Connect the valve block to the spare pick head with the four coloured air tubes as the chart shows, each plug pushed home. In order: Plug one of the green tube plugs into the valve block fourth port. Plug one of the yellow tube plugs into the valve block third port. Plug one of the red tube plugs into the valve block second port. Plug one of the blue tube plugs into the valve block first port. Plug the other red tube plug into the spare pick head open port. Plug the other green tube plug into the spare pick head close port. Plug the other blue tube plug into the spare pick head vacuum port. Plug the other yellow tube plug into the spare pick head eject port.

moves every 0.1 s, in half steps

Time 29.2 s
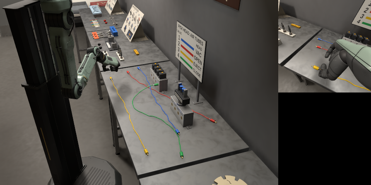C532 R440722686488593535595500532015t522532629i523580631m508552589r487549579e397693572

hold
R500500500
hold
hold
R499508502
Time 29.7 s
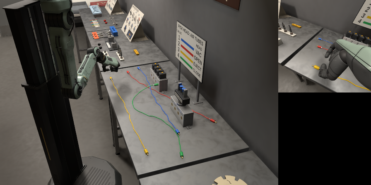C532 R440723686488593535595500532015t522532629i523580631m508552589r487549579e397693572

R498520507
R497536511500502500500
R496550516
R495560518500504500500
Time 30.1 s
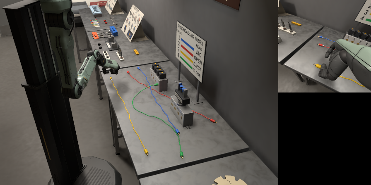C532 R439731688488593535595500531015t522532629i523580631m508552589r487549579e397693573

R492562517
R494556510
R497546503
R500532500
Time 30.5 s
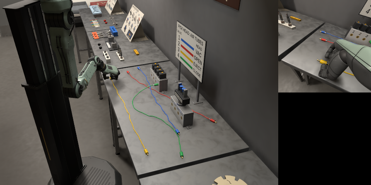C532 R438743691489593535595500530015t522532629i523580631m508552589r487549579e398693574

R500522500
R500512500
hold
hold
Rt500502500i500497500
